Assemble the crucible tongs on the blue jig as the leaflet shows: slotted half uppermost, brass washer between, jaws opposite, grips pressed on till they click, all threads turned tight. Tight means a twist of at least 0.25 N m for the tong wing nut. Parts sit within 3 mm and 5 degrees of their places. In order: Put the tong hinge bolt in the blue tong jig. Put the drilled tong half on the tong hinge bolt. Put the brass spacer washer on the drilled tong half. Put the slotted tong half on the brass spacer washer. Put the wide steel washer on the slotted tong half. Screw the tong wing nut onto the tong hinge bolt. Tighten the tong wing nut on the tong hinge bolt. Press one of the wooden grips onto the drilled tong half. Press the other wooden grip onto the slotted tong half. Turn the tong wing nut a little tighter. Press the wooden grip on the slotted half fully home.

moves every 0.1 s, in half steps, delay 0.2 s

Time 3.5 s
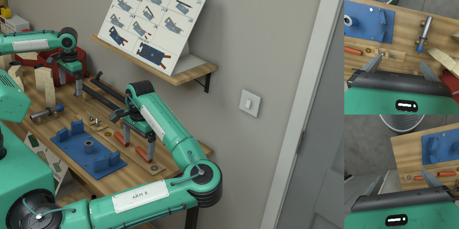C532 R486716532500600501430500571110e531680453 L411715626501600500430501572110e320673609

R499534497e499540502 L500534496e504538500
R501528498e497538501 L499528497e506536500
R501518498e499526502 L501516498e506526500
hold
L499500497
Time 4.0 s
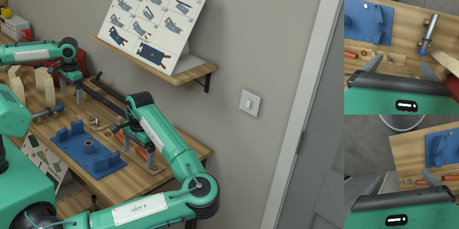C532 R486725532500600501430500571110e531690453 L411724626501600500430501572110e320683608

hold
hold
hold
R512498485500508500500 L515506495500512500460
R526496471500518500500 L531514490500526500460
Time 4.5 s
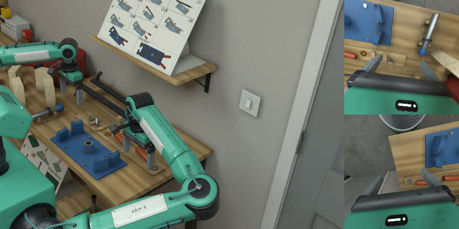C532 R486726532500600501430500571110e531692453 L411725626501600500430501572110e320684608

R544496457500530500500 L554520486500542500460
R560494443500542500500 L570526483500556500500
R575492432500550500500 L581532483500564500500e579490512
R579490427500554500500 L583536484500566500460
R573490429500552500500e503508412 L570532483501558498460
